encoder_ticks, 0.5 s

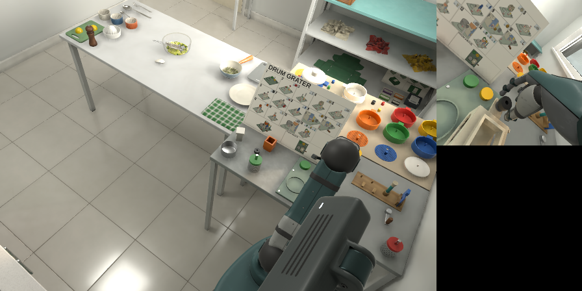R joints 80 35 108 -1 0, 177 -568 1000, 0 0 -100, 18 -98 0, 11, tips -2 27 125, 33 63 126, 7 44 70. Torso joints 734. Base. Camera -20 417 2150, 41 -47 -78, -69 -72 7
2956,2451,3282,2039,2045,11,-2,27,125,33,63,126,7,44,70,734,0,0,2048

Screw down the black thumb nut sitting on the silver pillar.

2956,2451,3282,2039,2045,0,7,37,125,26,53,123,7,44,69,734,0,0,2048
